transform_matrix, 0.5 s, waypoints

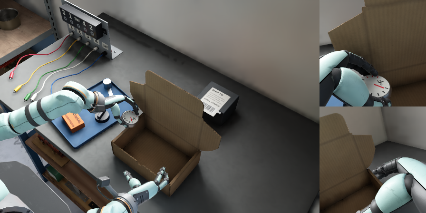R 362 -154 158, 61 63 -48, 72 -70 -2, 81, tips 13 -10 103, 18 89 104, 3 90 105. L 489 25 120, 14 -60 -79, -98 -20 -3, 46, tips 12 -11 105, 18 -65 105, 3 -74 105. Base. Camera 63 -451 928, 49 41 -76, 65 -76 1
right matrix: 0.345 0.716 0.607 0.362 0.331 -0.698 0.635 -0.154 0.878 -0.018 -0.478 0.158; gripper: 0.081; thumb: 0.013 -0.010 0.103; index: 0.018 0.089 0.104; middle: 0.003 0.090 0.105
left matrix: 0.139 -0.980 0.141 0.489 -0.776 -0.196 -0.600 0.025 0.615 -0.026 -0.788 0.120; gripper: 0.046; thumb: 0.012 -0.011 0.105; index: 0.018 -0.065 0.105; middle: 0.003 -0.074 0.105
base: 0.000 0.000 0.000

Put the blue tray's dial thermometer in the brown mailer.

right matrix: 0.343 0.716 0.608 0.362 0.331 -0.698 0.635 -0.154 0.879 -0.017 -0.477 0.158
left matrix: -0.072 -0.997 -0.023 0.493 -0.784 0.071 -0.617 -0.093 0.617 -0.026 -0.787 0.118; gripper: 0.031; thumb: 0.014 -0.032 0.100; index: 0.017 -0.055 0.103; middle: 0.004 -0.062 0.103
